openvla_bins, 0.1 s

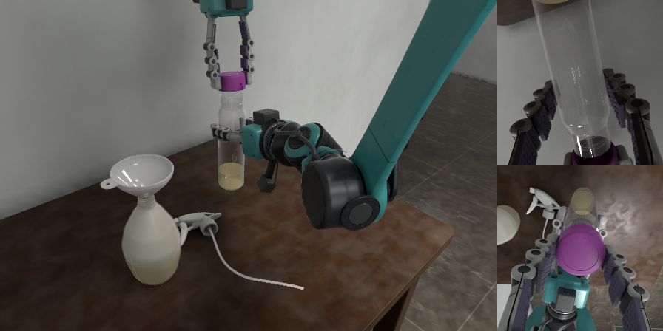R -32 -166 715, 5 92 40, 86 -24 44, 51. L -33 -77 764, -49 -23 84, -86 24 -44, 53. Camera 524, 3 -85 -52

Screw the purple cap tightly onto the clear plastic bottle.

128 128 128 128 128 128 93 128 128 128 128 128 128 96
